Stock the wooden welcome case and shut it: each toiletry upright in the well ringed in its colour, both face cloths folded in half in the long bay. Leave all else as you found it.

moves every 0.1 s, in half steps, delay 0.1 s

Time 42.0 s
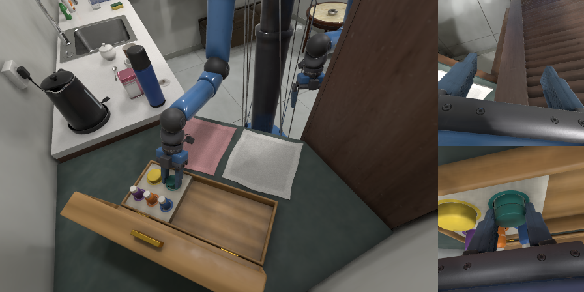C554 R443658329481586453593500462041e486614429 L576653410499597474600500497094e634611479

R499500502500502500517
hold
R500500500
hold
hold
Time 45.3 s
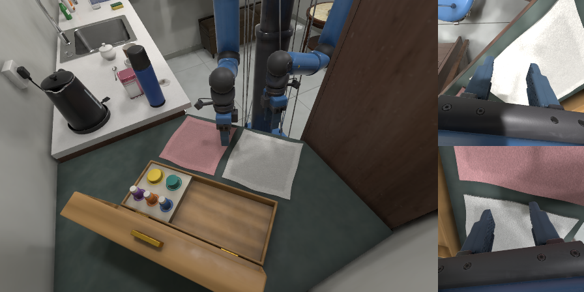C554 R492649369498598483506518598052e499619453 L536650386498598482526483405049e596618445

hold
L500498500
R500500500
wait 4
L499500502
hold
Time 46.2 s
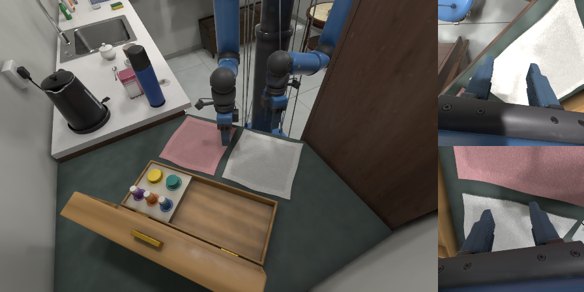C554 R492650369498599483506517598052e499619453 L537650386498598482526483405049e596618445

hold
hold
B500498496
B502494483
B504489467
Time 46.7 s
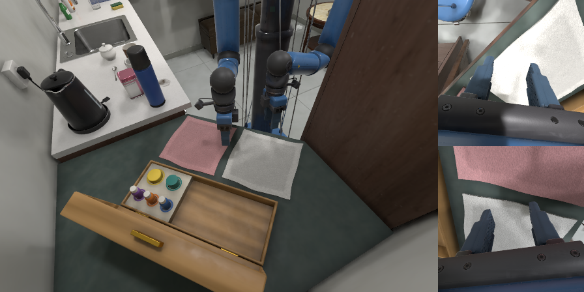C554 R492649369498599483506517598052e498619454 L536650386498598482526483405049e596618445

B506484452
B508480441
B509478436
B508478436
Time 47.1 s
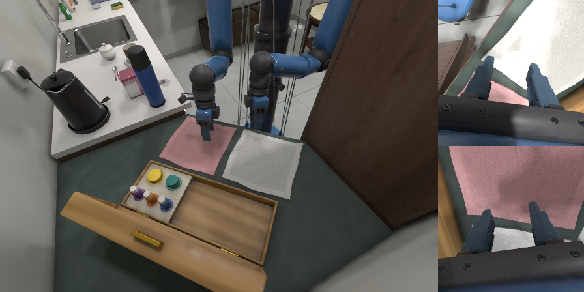C554 R471649376496598483519517597052e489619459 L517650387495598482513483402049e584618437

B507480441
B506484451
B504489465
B502495482
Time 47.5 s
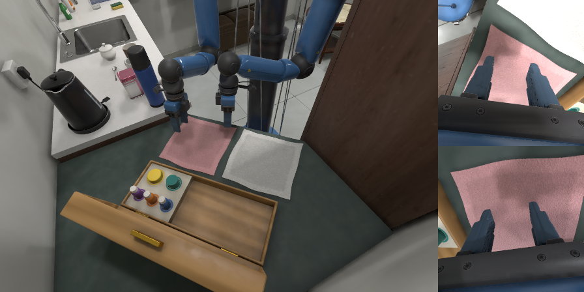C554 R444650390493599484537517591052e478619468 L492650392493598483495483402049e568618429

R506498499500500500500
hold
hold
hold
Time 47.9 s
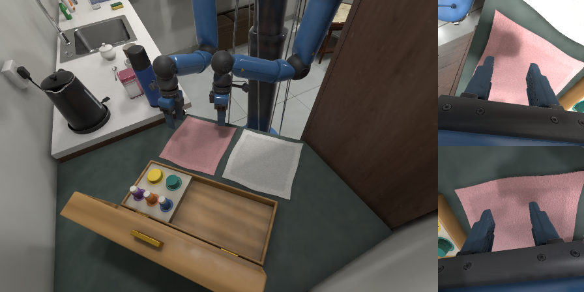C554 R441650393493599484540517590052e477619470 L489650394492598483492483402049e565618429

hold
L497500498500502500500
R497500501 L495498479499510497500
R498500499500498500500 L490498457499520494500
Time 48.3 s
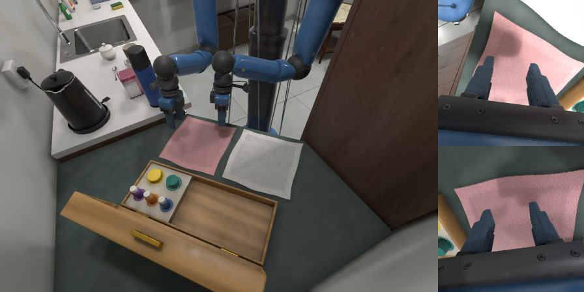C554 R441650393493599484540517590052e477619470 L488650393492598483491483402049e565618428

L486498435499528494500
L483496426497534493500
L485496437497530493500
L489496456498520496500
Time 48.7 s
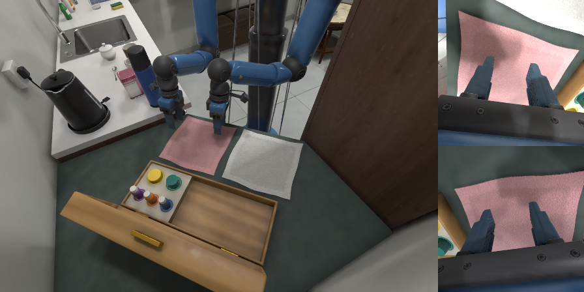C554 R441650393493599484539517591052e476619470 L486650381493598484471483406049e558617423

L495498479498510499500
L499498494
hold
hold
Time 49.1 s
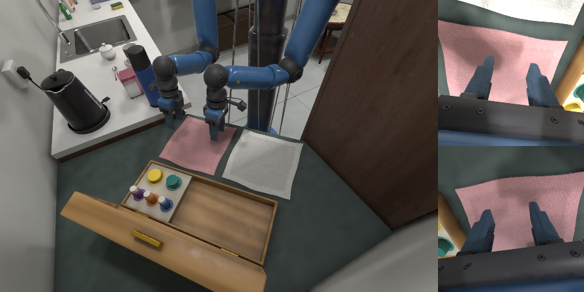C554 R441650393493599484539517591052e476619470 L484650374493598484461483409049e555616421

hold
hold
L500500500
R500500500
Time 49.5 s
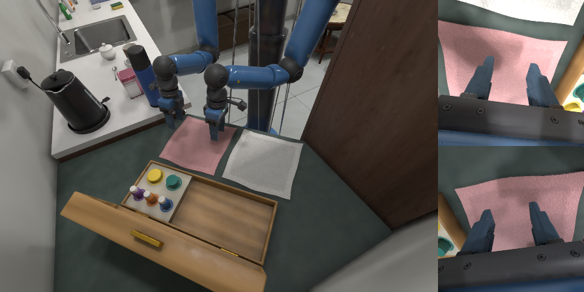C554 R441650393493599484539517591052e476619470 L484650374493598484462482409049e555616421

hold
hold
R500522500507500497500 L500522500507500497500
R499546502513500495500 L502546501514500493500
R497558501517500492500 L503560499518500491500
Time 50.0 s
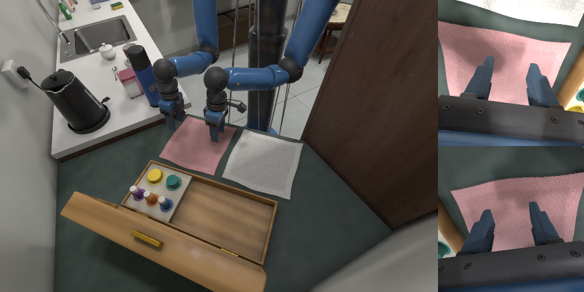C554 R441653393495599488539513591052e476619469 L484653375495599487461486409049e555615420

R496560499517498492500 L501560498517500492500
R497550501513498495500 L500550500513500495500
R499534502508500496500 L502534501508498498500
R501524503 L502524501503498499500
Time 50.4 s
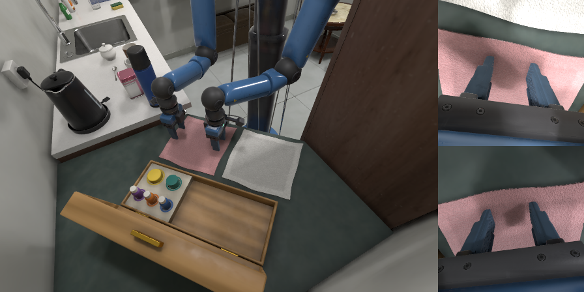C554 R440665393500600499538501592052e474619465 L484665374500600499461499408049e552614417

R502520501 L501520503
R502512501 L499512502
R500504500500500500490 L500504500500502500490
R500504500500502500490 L500504500500502500490
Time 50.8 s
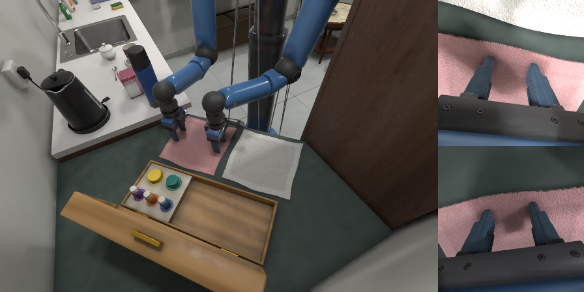C554 R440668393500600500539500592052e474619465 L484668375500600499461500408049e552614417

R502504501500502500490 L500506500500502500490
hold
R500504500500498500490 L500504500500500500500
R498504499500498500490 L500504500500498500490
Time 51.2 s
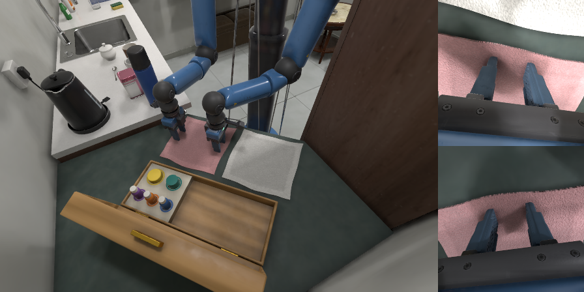C554 R440669393500600500539500592042e474619465 L484668375500600499461500408040e552614417

R500504500500500500490 L500504500500498500490
L500504500500500500490
L500504500501500498490
R498504499500500500490 L500504500501500498490
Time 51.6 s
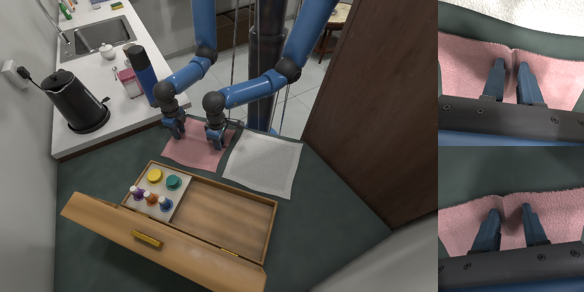C554 R440669393500600500539500592033e474619465 L484668375500600499461499408021e552614417

R498504499500500500490 L500504500500500500490
R498504499500500500490 L502504501500500500494
L502504501500500500494
R498504499500500500490
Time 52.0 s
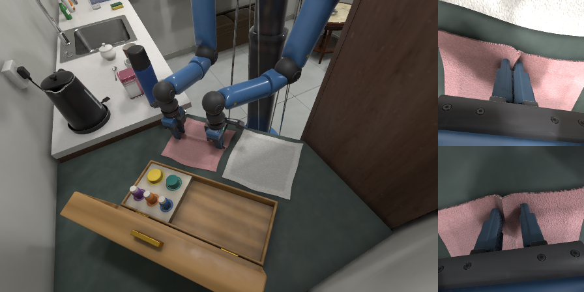C554 R440669393500600500539500592024e474619465 L484668375500600499461500408006e552614417

R500504500500500500490
R500504500500500500490
R500504500500500500490
R500504500500500500490
R498504499500500500492
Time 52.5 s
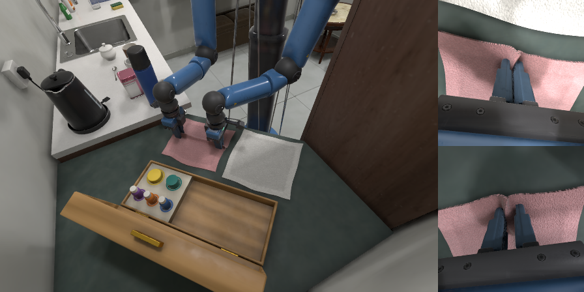C554 R440669393500600500539500592015e474619465 L484668375500600499461499408006e552614417

R498504499500500500493
R498504499500500500494
R500500500498500499494 L501502498
R502478494494500501495 L503480495494500501500
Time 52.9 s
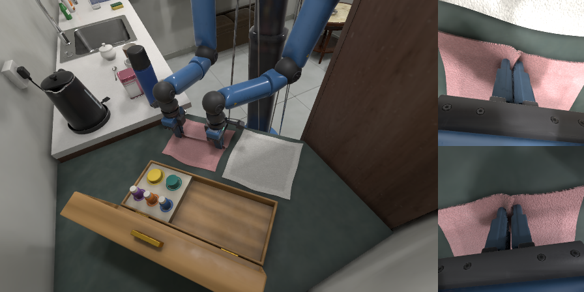C554 R440668393500600500539500592009e474619465 L484668375500600499461499408006e552614417

R505452489488500504500 L507450490488500504500
R508434488481500507500 L509432487484500506490
R511424488480500508500 L512424486481500507500
R512422486480500508500 L512422486478500507500
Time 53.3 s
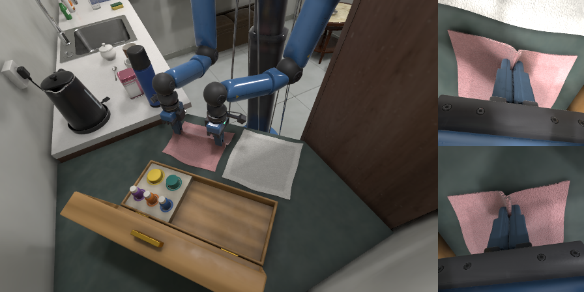C554 R441659391497600491539509592005e475619467 L485659373497600492462491408006e554615419

R511424483478500507500 L512424482478500507500
R517430475479500505500 L520430475479500505500
R526438465481500507500 L526438465479500505500
R541452450481498504500 L541452450482498502500
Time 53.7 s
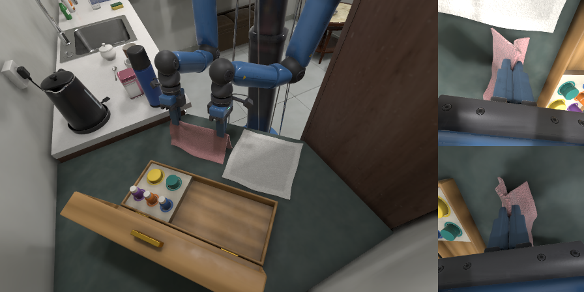C554 R444643387492597476538526589005e476619469 L489642369491597476462475411004e557616421

R556466439483496500500 L556466439481496499500
R563480432485496497500 L565484433485496497500
R565494428488498497500 L567496429488498497500
R567502429491498496500 L565500428489498498500
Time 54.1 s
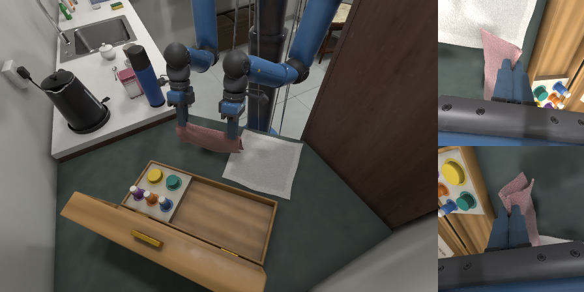C554 R455634375491593464536537586005e476619464 L500634356492593464464463414004e561617420

R565502428491496496500 L564502430489496495500
R560502425489496495500 L562502426489496495500
R555504422488496497500 L556502424488496497500
R539508418488496497500 L538504419487496498500
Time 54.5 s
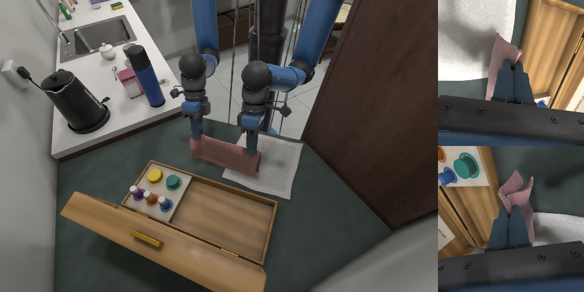C554 R470635358495590457535542584005e477617455 L514635340495590457465458416004e565617419

R517510415489496498500 L518508416487496498500
R495512415488496499500 L497510416487496498500
R477514417487498498500 L478512415487496498500
R469520421488498499500 L469518421487498498500
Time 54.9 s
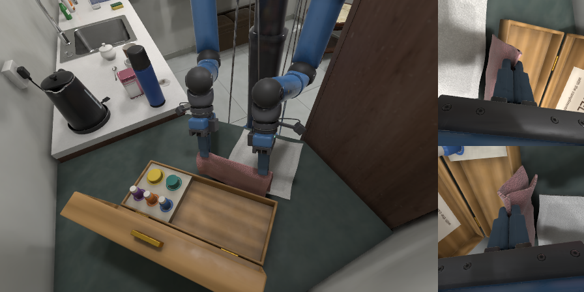C554 R475637340497586449533549581005e478614444 L519637322497586449467451419004e563616412

R466526426488498499500 L467524427488498499500
R469532435490498500500 L472530435492498502500
R472538445 L475536444494500501500
R476544450496500502500 L478542451494500501500
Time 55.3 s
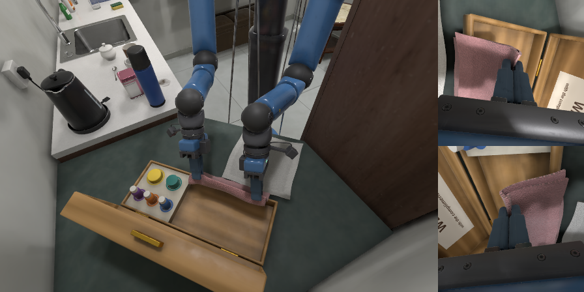C554 R468642323499582443532554577005e475611435 L513642305499582443468446422004e557612403

R478548454496500502500 L480546455
R478548458496500502500 L480546458496500502500
R476546460 L482544459496500502500
R478542461 L482540462
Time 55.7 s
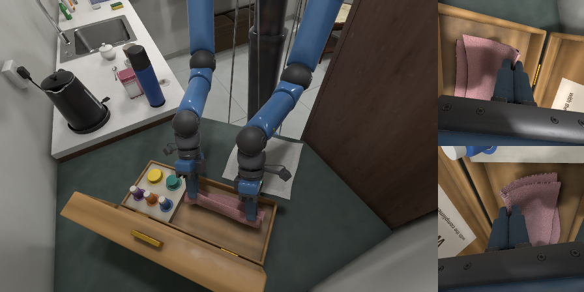C554 R464652313499581441531557576005e473606427 L508652294498581441468444424004e553607396

R481536463 L483536464
R482532469 L484530467
R485530473 L486526471
R487518484 L490516483
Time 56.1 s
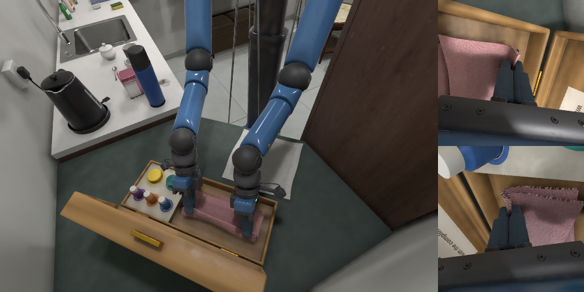C554 R461660304498580441531557576005e471599417 L505660286498580441468443424004e549601387

R492506497
hold
R498500503
hold
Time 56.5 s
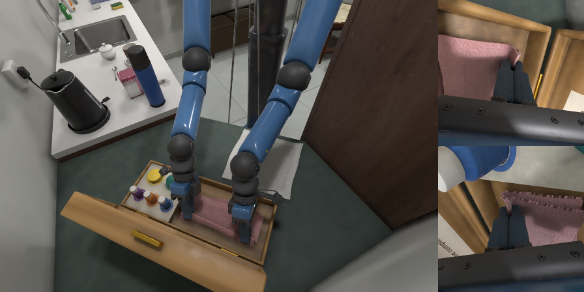C554 R460662302498580441531557576005e470596414 L504662283498580441468443424004e547599384

hold
R498502499499500502510 L501500498500500500510
R497500498499500502515 L499500497500500500516
R496496495 L497496493
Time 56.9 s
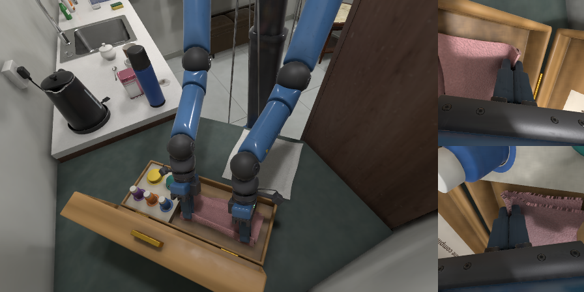C554 R459663302498580440531557576005e470596414 L504662284498580441468443424004e547599384

R495492489 L495492489
R493490481 L492490483
R490484476 L490484476
R494466484 L492466483
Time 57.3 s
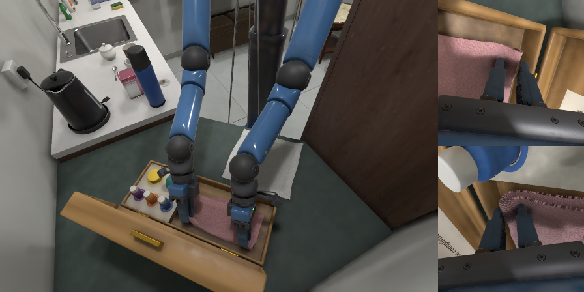C554 R458661299498580440531558576020e470593411 L502661281498580440468443424020e545596382

R503448499501500498503 L503450499500500500503
R520446531505500496500 L520448531502500497500
R541456561509500494508 L539454560507500493508
R560474586511500491500 L557474584513498492500
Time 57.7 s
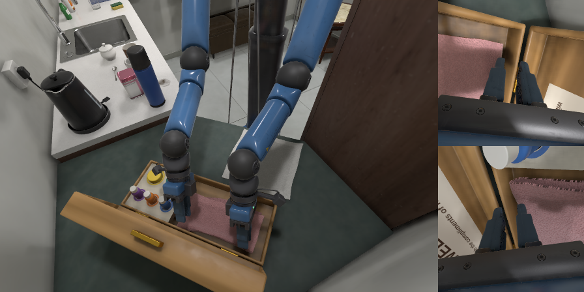C554 R459652299499581442532556577020e470595413 L503652281499581441468444424023e547598383

R570492600514500490508 L566492598514498490505
R575502604515500488500 L572502604515500488500
R575502604516500487505 L572502604516500487505
R574502605518498488500 L572502604518498488500
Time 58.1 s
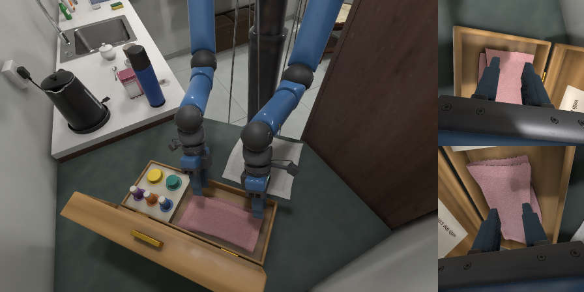C554 R473649320505586449536546581033e475607429 L517648302505586449464454419033e556610398

R574502608518498488505 L571502606518498488505
R574502608518498488500 L573502607516498487500
R575502606515498488504 L573502607516500487504
R573502603515500488500 L570502603516500487500
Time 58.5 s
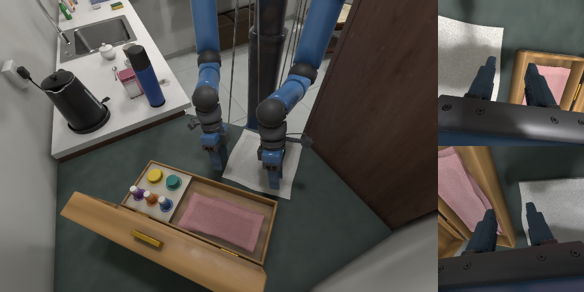C554 R489649343513591461539532587043e479614444 L533649325513591460462468414043e566616414

R568500596517500490500 L566500595515498488500
R552500576514498490500 L552500574513498492500
R537502552509498494500 L534502550509498494500
R519502525505500496500 L518502524
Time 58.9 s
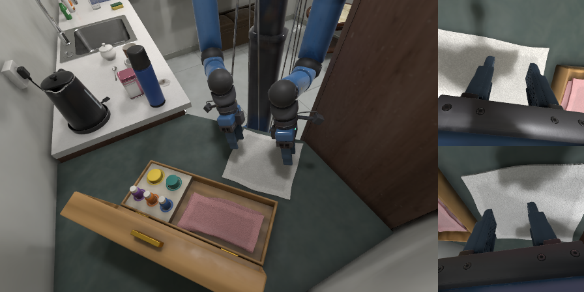C554 R503648364520593470540520589047e481618456 L546648345520593470460480411047e574619427

R506502506502500497503 L506502506502500497503
L500500500501500498500
hold
L500500500
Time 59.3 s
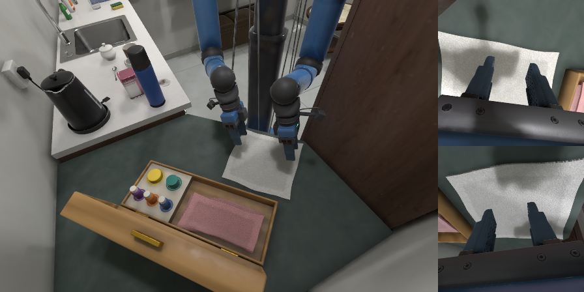C554 R506649367522594472540517590047e481618458 L549649348522593472460482410047e576619429

hold
hold
hold
R500522500507500497500 L503522499507500497500
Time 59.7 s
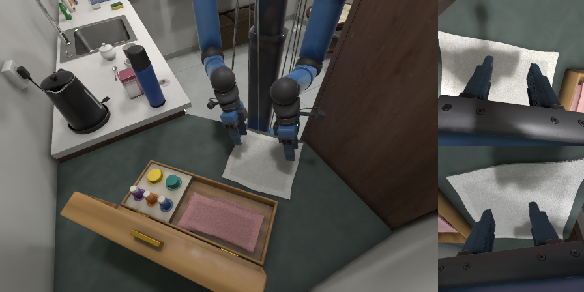C554 R506649367522594472540517590050e481618458 L549649348522593472460482410050e575619429

R502546501513498495500 L504546501513498495500
R503558499517498492500 L506558502519498493500
R501560498519498493500 L506560502520498492500
R500550500513498495500 L504550501513498495500
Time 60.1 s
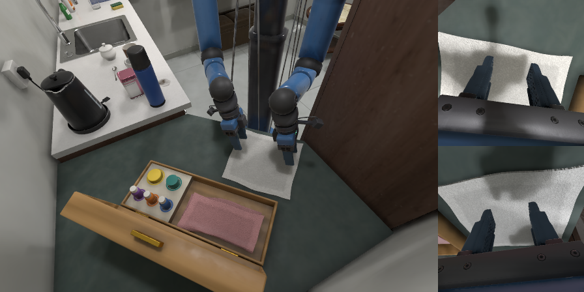C554 R506657367526595481540508591050e481618456 L550657348525595481460492409050e574619427

R500536500507500497500 L503536499507500497500
R501526503503500499500 L501526503
R501520503 L501520503
R501512503 L501512503500500500500
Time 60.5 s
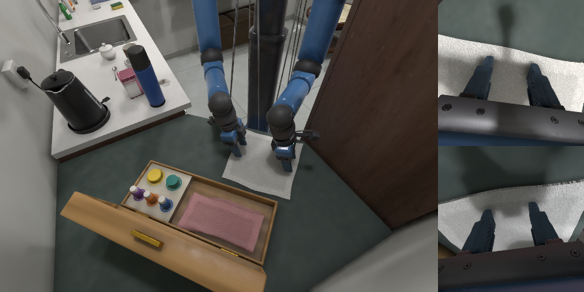C554 R506666367528595488539500592050e481617453 L550666348528595488461500408050e573619424

R500504500500500500490 L500504500500500500490
R500504500501502498490 L500504500502500501490
R500506500501502498490 L502504501503502499490
L502504501501500498500
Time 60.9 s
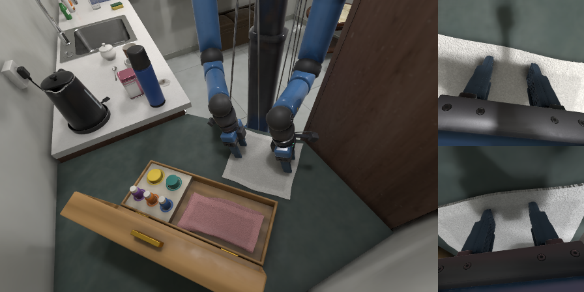C554 R506668367529595487540500592050e480617453 L550668348528595488461500408050e573619424

R500504500502498501490 L500504500500498500490
R502504501501498503490 L500504500500500500490
R502504501500500500490 L500504500500500500490
R499504502500500500490
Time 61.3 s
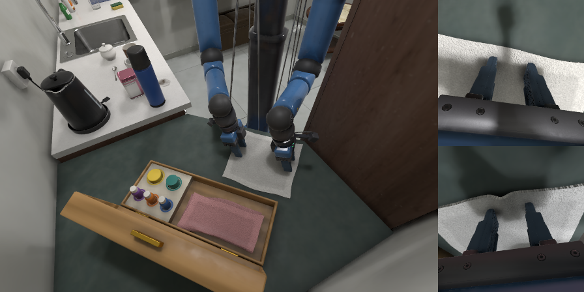C554 R506668367528595488539500592039e481617453 L550668348528595488461500408041e573619424

R499504502500500500490
R500504500500500500490 L500504500500500500490
R500504500500500500490 L500504500500500500490
R500504500502500501490 L503504499500500500490
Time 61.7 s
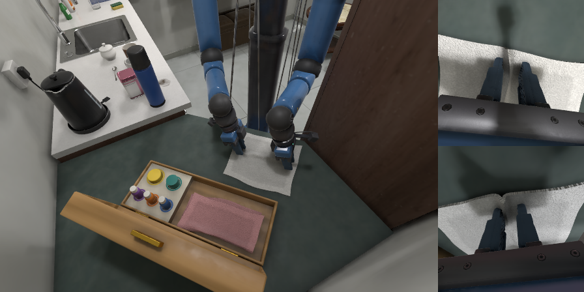C554 R506668367529595487539500592020e481617453 L550668348528595487461500408023e573619424

R499504502502500501493 L502504501500500500490
R499504502500500500494 L502504501500500500493
L500504500501500498493
L501504498
